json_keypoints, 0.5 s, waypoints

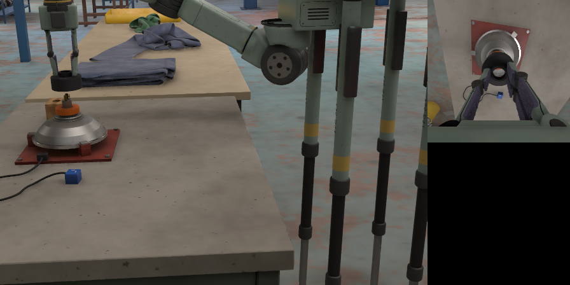R 791 94 205, 0 0 -100, -100 -8 0, 32. Base. Camera 584 1473 484, -10 -94 -33, -99 11 -2
{"arm": {"points": [791.8, 94.2, 325.0, 817.2, 96.5, 204.9, 765.5, 92.3, 205.1]}, "base": [0.0, 0.0, 0.000]}

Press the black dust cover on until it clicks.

{"arm": {"points": [794.6, 95.3, 319.0, 804.7, 96.6, 199.0, 784.7, 95.0, 199.0]}, "base": [-0.5, 0.3, 0.000]}
